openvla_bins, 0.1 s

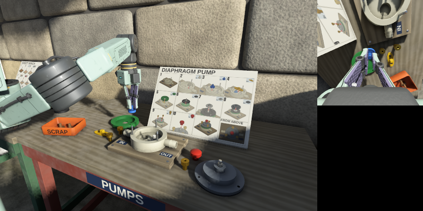R -117 -5 770, 2 94 33, -69 25 -68, 9. Base. Camera 372, -1 -95 -33

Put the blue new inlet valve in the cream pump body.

134 133 112 128 134 130 17 128 128 128
